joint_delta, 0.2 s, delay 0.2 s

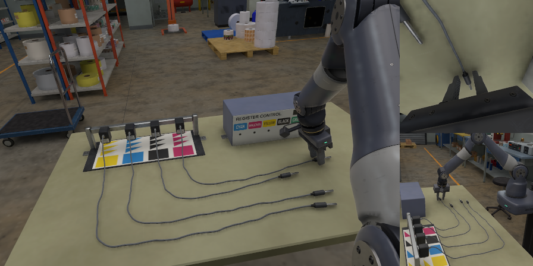R joints 17 57 76 -26 43 88, 559 -220 17, 2 -31 -95, 100 5 1, 32. Torso joints 545. Base. Camera -51 247 545, 85 -11 -52, -16 -99 -5

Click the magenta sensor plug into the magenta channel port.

R499500500500501500468
